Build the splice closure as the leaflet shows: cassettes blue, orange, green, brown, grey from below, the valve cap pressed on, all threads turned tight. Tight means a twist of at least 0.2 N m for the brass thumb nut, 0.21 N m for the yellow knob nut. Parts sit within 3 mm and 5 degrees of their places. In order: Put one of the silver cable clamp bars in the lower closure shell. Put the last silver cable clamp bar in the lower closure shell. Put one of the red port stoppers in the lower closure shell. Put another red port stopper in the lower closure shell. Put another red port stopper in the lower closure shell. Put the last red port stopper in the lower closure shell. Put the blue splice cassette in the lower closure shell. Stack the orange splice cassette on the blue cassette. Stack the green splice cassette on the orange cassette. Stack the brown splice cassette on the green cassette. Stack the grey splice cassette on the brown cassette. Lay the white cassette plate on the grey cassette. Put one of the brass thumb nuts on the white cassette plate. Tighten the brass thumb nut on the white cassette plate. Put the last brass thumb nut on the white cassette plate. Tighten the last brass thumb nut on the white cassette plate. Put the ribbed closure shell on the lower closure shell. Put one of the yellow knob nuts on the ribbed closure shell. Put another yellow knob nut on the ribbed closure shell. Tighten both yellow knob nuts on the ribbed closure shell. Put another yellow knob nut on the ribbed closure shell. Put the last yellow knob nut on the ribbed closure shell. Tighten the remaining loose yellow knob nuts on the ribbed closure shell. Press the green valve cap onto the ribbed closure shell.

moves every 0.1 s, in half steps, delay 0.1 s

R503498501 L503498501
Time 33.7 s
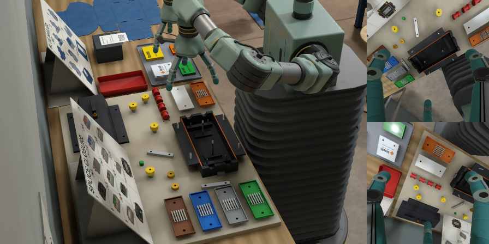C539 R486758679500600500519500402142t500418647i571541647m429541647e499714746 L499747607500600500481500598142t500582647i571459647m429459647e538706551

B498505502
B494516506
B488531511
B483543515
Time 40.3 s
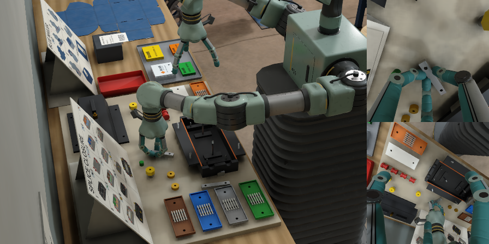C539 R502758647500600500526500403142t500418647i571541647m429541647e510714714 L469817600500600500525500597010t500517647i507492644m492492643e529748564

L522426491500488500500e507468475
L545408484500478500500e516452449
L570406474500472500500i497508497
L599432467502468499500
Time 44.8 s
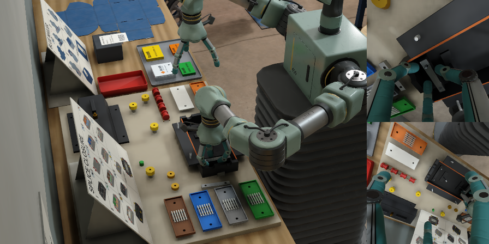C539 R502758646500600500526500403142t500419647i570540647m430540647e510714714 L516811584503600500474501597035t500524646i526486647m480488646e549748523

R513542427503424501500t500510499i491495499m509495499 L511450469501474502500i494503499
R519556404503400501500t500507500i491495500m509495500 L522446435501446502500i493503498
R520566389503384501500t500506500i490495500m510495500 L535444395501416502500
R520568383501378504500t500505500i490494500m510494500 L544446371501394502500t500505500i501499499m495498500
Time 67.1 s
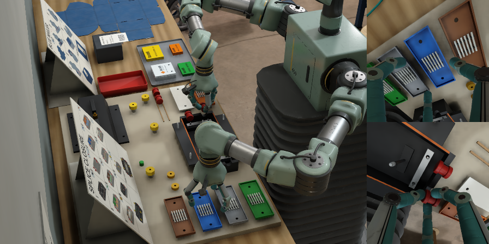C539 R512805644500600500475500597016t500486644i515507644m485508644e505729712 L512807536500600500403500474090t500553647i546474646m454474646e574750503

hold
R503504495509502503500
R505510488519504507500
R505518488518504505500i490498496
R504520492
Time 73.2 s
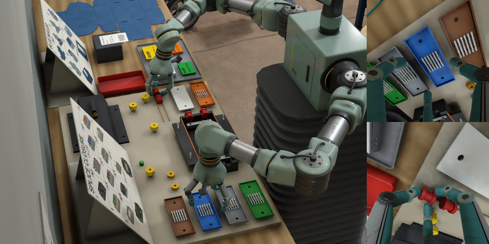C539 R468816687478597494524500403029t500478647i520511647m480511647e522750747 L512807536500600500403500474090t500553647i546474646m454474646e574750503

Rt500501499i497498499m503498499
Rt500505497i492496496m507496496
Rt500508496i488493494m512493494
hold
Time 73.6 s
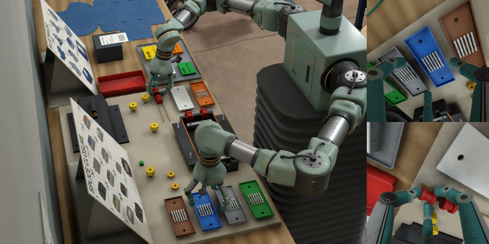C539 R467816687478597494524500403027t500479646i519511646m481510646e522750747 L512807536500600500403500474090t500553647i546474646m454474646e574750503

Rt500506498i491495496m509496496
Rt500504499i493497497m507497498
hold
R503494501t500505498m507497497
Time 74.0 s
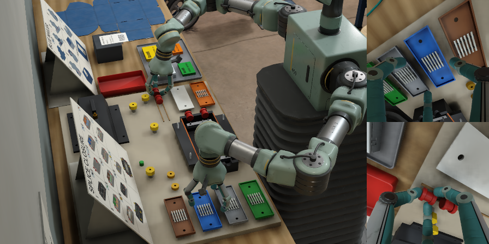C539 R467816687478597494524500403026t500479646i518510646m481510646e522750747 L512807536500600500403500474090t500553647i546474646m454474646e574750503

R503480501
R503462497
R511438482
R522422464
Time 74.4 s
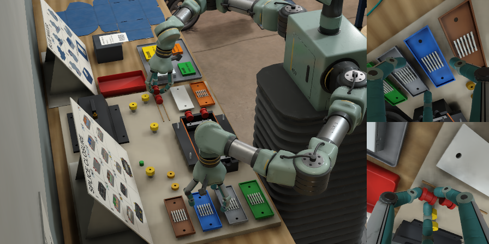C539 R468811686478597494524500403026t500479646i518510646m481510646e522748747 L512807536500600500403500474090t500553647i546474646m454474646e574750503

R539414438
R551414415
R562432395e458458440
R568454383i492496496m508497496
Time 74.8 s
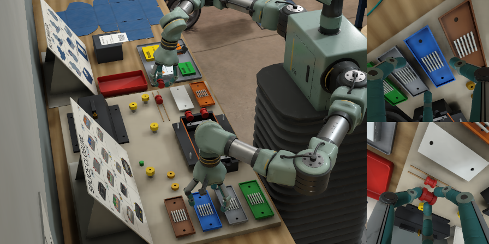C539 R474798675478597494524500403026t500479646i518511646m481510646e519742743 L512807536500600500403500474090t500553647i546474646m454474646e574750503

R573478377i493496497m508497497
R574490375
R574496375500498500500
R574498375
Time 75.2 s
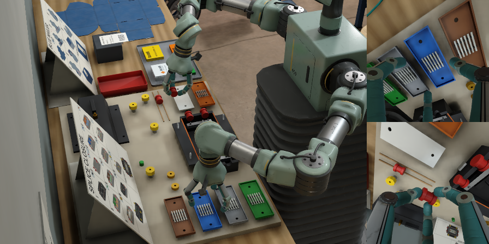C539 R487794653478597495524500403026t500479646i519510646m482510646e510738728 L512807536500600500403500474090t500553647i546474646m454474646e574750503

R574498375
R575498376
R577498376
R574496375
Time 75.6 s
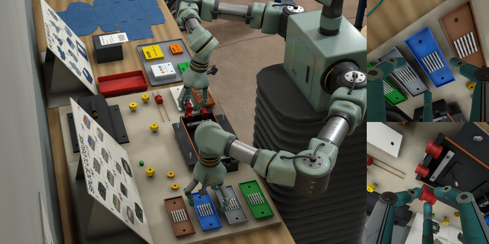C539 R501794627478597495525501403026t500479646i519510646m482511646e501737699 L512807536500600500403500474090t500553647i546474646m454474646e574750503

R574496375
R574498375
R575504376
R574514379
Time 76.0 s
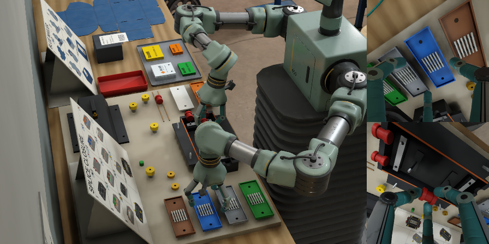C539 R515794604478597495525501403026t500479646i519510646m482511646e501737672 L512807536500600500403500474090t500553647i546474646m454474646e574750503

R571528384
R565542392497498499500
R553544413t500505498i491496496m509497496
R539540438
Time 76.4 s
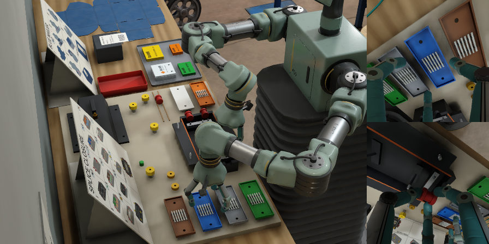C539 R526801584479598495525500403026t500479646i519510646m482511646e508742650 L512807536500600500403500474090t500553647i546474646m454474646e574750503

R523524466t500506498i490495496m510496496
Rt500504499i492497497m507497497
hold
hold
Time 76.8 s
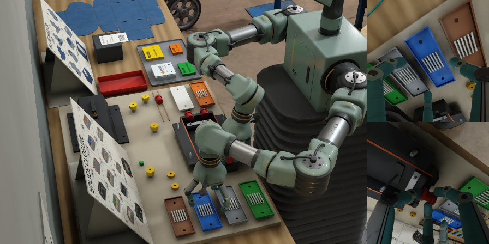C539 R529804579479598494526500403026t500479646i519511646m482511646e510745645 L512807536500600500403500474090t500553647i546474646m454474646e574750503

Rt500504498
hold
hold
R501496504
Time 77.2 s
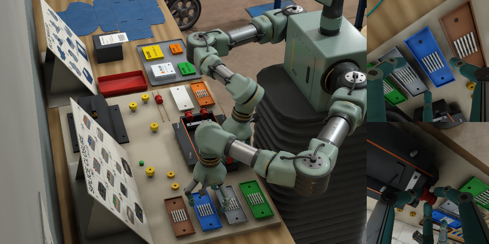C539 R529804579479598494526500403026t500479646i519511646m482511646e510745645 L512807536500600500403500474090t500553647i546474646m454474646e574750503

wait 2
R501498504
hold
R501498504
hold
R501504504498498501500
R504516505494496500500
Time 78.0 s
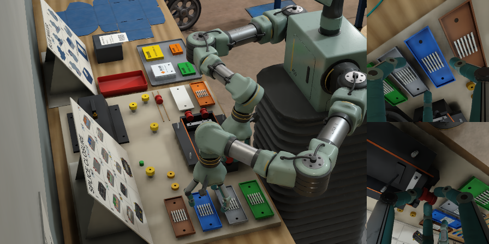C539 R529804579479598494526500403026t500479646i519511646m482511646e510745646 L512807536500600500403500474090t500553647i546474646m454474646e574750503

R504526505493494498500
R503528503
R501520504497498499500
R501510504
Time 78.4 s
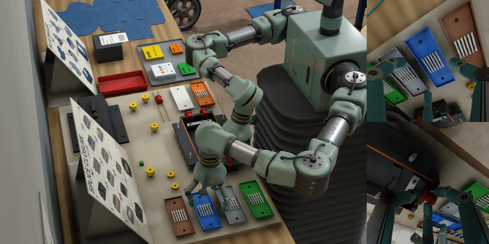C539 R529808580480597490528496404026t500479646i518511646m482511646e509749647 L512807536500600500403500474090t500553647i546474646m454474646e574750503

Rt500502499i496497498m505499498
R501502502t500499500i501499500m501500500
Rt500498500i502500500m499501500
Rt500497500i503500500m498501500
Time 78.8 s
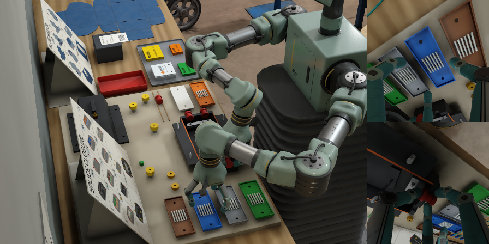C539 R529810580480597490528496404028t500479645i518512646m480511646e509750648 L512807536500600500403500474090t500553647i546474646m454474646e574750503

Rt500496500i503501500m497502500
Rt500497500i503501500
hold
hold
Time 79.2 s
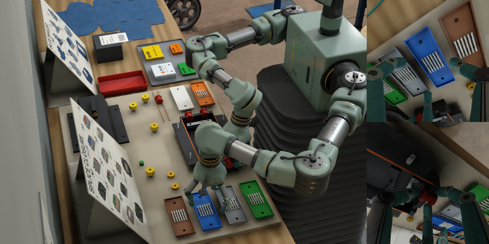C539 R529810580480597490528496404036t500475646i522514646m477513646e509750648 L512807536500600500403500474090t500553647i546474646m454474646e574750503

R506484505
R508462506
R501446523
R484442549501500497500i501500500
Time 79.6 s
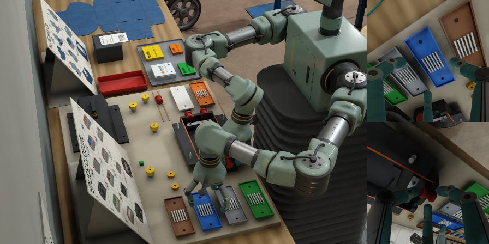C539 R530805580480597490528496404036t500475645i522514646m477513646e508747648 L512807536500600500403500474090t500553647i546474646m454474646e574750503

R458450582503500495500t500499501m499501500
R435456608502502493500t500498501i501500500
R421462625504502492500
R417468632504502492500i501500500
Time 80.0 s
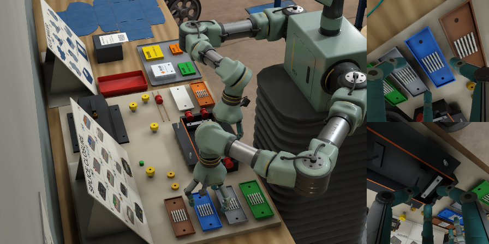C539 R522798594482598491528496404038t500473646i523514646m476514646e504743660 L512807536500600500403500474090t500553647i546474646m454474646e574750503

R417474632506500492500t500499500
R417482632506500492500
R417490632506502492500
R417496632504502492500e513490636
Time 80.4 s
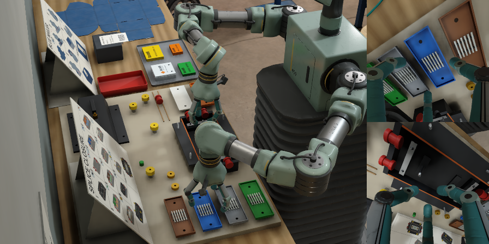C539 R505794621488599494527498404039t500472646i524514646m476514646e500740694 L512807536500600500403500474090t500553647i546474646m454474646e574750503

R415500633504502492500
R416506635504500492500
R417518632504500492500
R419530630504502492500
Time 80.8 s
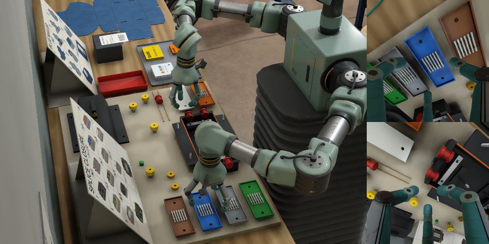C539 R489795645493600496527498404040t500472646i524514646m476514646e505739717 L512807536500600500403500474090t500553647i546474646m454474646e574750503

R420542627504502492500t500499500i501501500m499501500
R421550625506502492500
R430548612505500494500
R444542590505500494500
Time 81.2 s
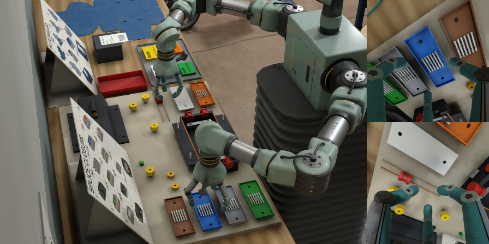C539 R475804667499600499526499403042t500471646i525515646m475514646e510742730 L512807536500600500403500474090t500553647i546474646m454474646e574750503

R464528561
R482512531
hold
hold
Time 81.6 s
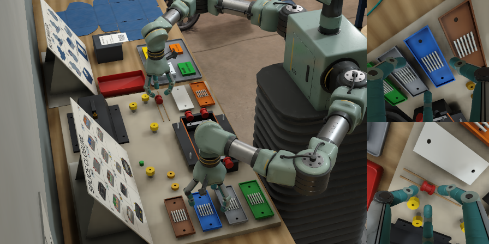C539 R470808675500600500526500403042t500471646i525515646m475515646e511744732 L512807536500600500403500474090t500553647i546474646m454474646e574750503

hold
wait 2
R504498499
R503498497
hold
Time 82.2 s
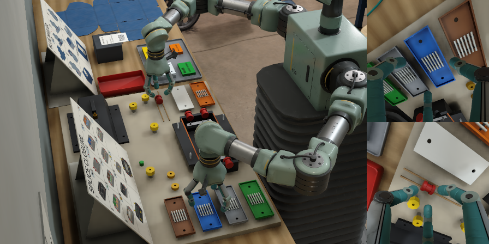C539 R470808675500600500526500403042t500471646i525515646m475515646e511744732 L512807536500600500403500474090t500553647i546474646m454474646e574750503

hold
hold
R503514501500502500500
R503532503
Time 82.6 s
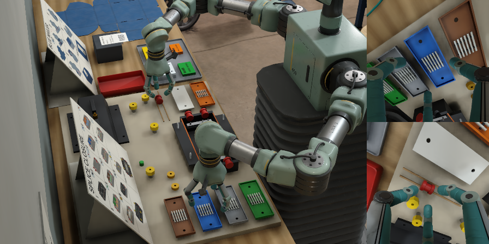C539 R470808674500600500526500403042t500471646i525515646m475515646e511744732 L512807536500600500403500474090t500553647i546474646m454474646e574750503

R503544503
R503540501t500504500i497498500m503498500
R503526501t500508500i494496500m506496500
Rt500503499i496497499m504497499
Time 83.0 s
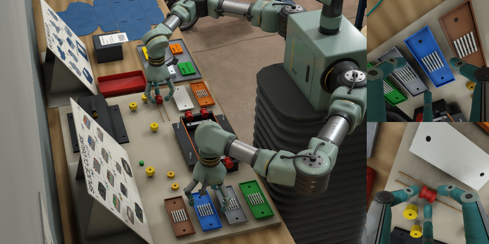C539 R470816675500600500525500403036t500475646i523513646m477513647e511749732 L512807536500600500403500474090t500553647i546474646m454474646e574750503

Rt500502500i498499500m502499500
Rt500504500i496498500m504498500
Rt500503501i497498501
Rt500504500m504498500
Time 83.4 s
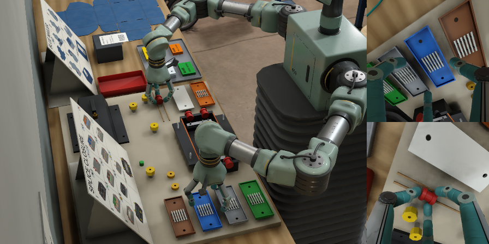C539 R470816675500600500525500403029t500478647i519511647m480511647e511749732 L512807536500600500403500474090t500553647i546474646m454474646e574750503

Rt500502499i498499499m503498498
Rt500506497i493496496m508495496
Rt500509496i488494494m512493494
Rt500505497i492496496m508496496
